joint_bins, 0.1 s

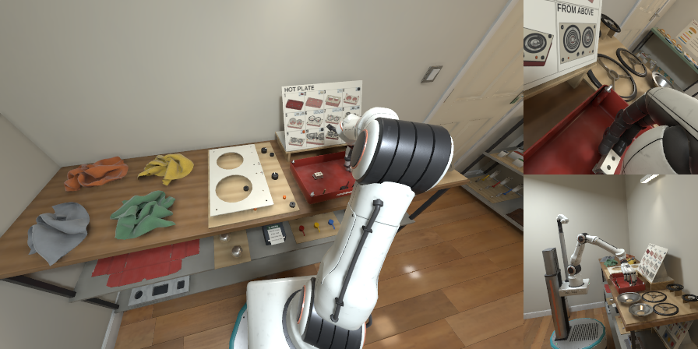R joints 24 21 98 -58 48 62, 620 -354 40, 0 -5 -100, 35 -94 5, 27, tips 21 40 176, 33 84 176, 8 94 177, -14 61 80, -31 59 72. Torso joints 432. Base. Head -5 45. Camera 22 148 621, 70 -6 -71, -9 -100 0

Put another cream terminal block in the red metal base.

128 128 128 128 128 128 78 128 126 128 128 133 128 128 130 128 128 126 130 128 127 130 128 128 128 128 128 128
